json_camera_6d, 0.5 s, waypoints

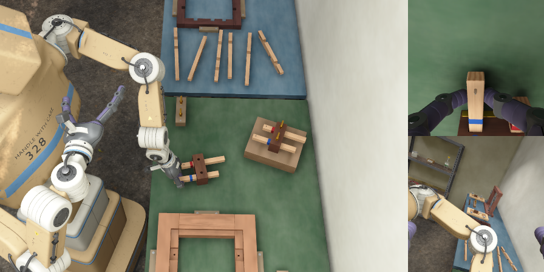R -261 -94 1086, 5 -80 60, 95 -15 -28, 126, tips 0 -74 146, 0 74 147. L -82 151 1623, 26 49 83, -22 -81 54, 12, tips 0 14 145, 0 -14 146. Base. Camera 1495, 3 -52 -85
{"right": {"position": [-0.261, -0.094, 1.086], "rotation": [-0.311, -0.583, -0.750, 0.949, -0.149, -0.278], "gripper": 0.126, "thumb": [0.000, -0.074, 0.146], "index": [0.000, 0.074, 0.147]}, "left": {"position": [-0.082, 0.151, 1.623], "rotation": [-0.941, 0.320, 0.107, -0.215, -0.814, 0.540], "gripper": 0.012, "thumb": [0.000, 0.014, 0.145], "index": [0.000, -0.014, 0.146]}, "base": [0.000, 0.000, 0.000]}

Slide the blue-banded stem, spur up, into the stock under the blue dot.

{"right": {"position": [-0.261, -0.094, 1.086], "rotation": [-0.311, -0.583, -0.750, 0.949, -0.149, -0.278], "gripper": 0.126, "thumb": [0.000, -0.074, 0.146], "index": [0.000, 0.074, 0.147]}, "left": {"position": [-0.068, 0.149, 1.625], "rotation": [-0.941, 0.321, 0.107, -0.216, -0.813, 0.541], "gripper": 0.000, "thumb": [0.000, 0.003, 0.140], "index": [0.000, 0.002, 0.139]}, "base": [0.000, 0.000, 0.001]}
